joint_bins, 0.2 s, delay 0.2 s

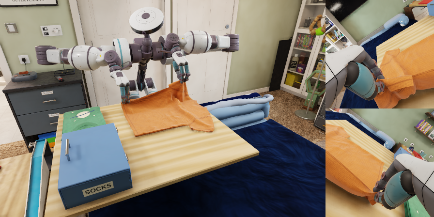R joints -21 106 65 139 55 -66 70, 637 -264 935, 18 1 -98, 98 4 18, 0, tips 20 45 153, 32 61 154, 5 61 153. L joints 139 44 -83 137 58 -101 95, 628 79 1004, 20 3 -98, -97 -14 -20, 0, tips 21 -52 150, 29 -71 154, 5 -67 152. Torso joints 267. Base. Camera 1668 -394 1407, -84 28 -46, 33 94 -2

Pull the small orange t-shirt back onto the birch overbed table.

127 130 126 125 130 129 127 0 128 128 128 128 128 128 128 128 128 124 127 125 120 127 133 123 0 128 128 128 128 128 128 128 128 128 128 128 128 128
